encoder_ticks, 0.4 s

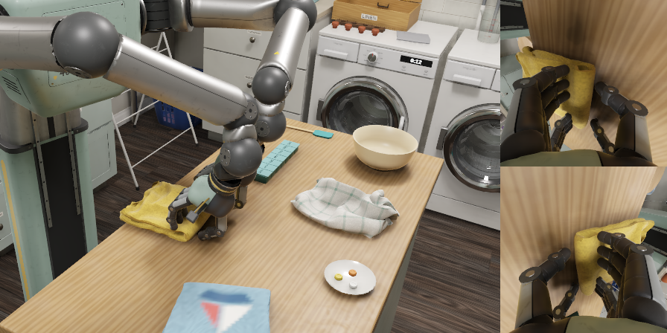R joints 105 -5 -128 74 -67 51 -35, 458 1 31, -47 -6 -88, -83 -33 46, 39, tips 0 -29 145, 23 29 147, 0 28 147, -23 28 147. L joints 96 33 -109 103 -68 29 1, 420 101 29, -40 -24 -88, 84 28 -46, 38, tips 0 27 144, 23 -29 146, 0 -29 146, -23 -28 147. Torso joints 743. Base. Camera 1120 -639 708, -55 67 -50, 75 65 6
3246,1990,592,2894,1287,2629,1645,39,0,-29,145,23,29,147,0,28,147,-23,28,147,3146,2428,807,3222,1275,2376,2055,38,0,27,144,23,-29,146,0,-29,146,-23,-28,147,743,0,0,2048

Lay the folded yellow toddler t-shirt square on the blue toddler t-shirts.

3242,2000,599,2912,1289,2618,1654,26,0,-20,143,23,23,146,0,23,146,-23,23,146,3137,2430,808,3232,1280,2372,2062,22,0,17,142,23,-21,145,0,-21,145,-23,-21,146,742,0,0,2048
